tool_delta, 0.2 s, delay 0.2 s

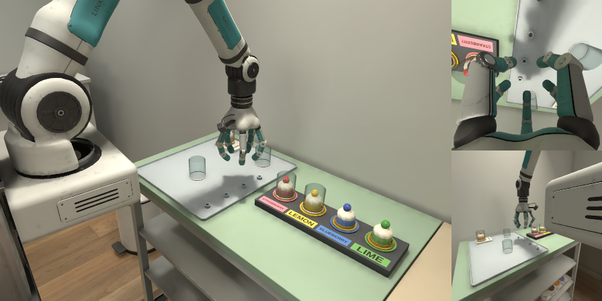R 45 458 883, 0 100 0, -5 0 100, 65, tips 0 -41 146, 39 -13 146, 24 33 147, -24 33 147, -39 -13 147. Base. Camera 581, 0 45 89, 100 0 0

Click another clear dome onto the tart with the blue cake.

R580546506500501500499t500500500i500500501m500500500r500500500l500500500
